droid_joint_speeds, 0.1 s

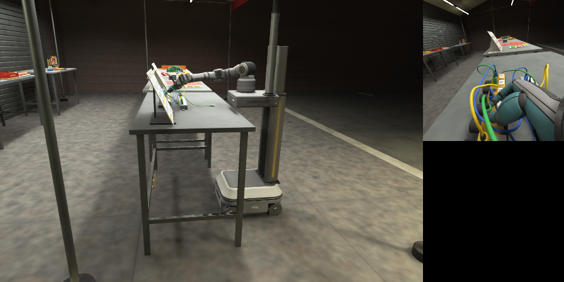R joints 56 102 88 89 22 -88 -21, 634 -180 907, 76 -13 -63, -23 -97 -8, 2, tips 11 28 105, 14 47 105, 6 38 52. Torso joints 576. Base. Camera 621 1943 1203, -15 -94 -31, -99 15 2

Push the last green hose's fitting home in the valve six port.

[0.00, 0.00, 0.00, 0.00, 0.00, 0.00, 0.00, 1.00, 0.000, 0.000, 0.000, 0.000, 0.000, 0.000, 0.000, 0.000, 0.000, 0.000, 0.000, 0.000, 0.00]
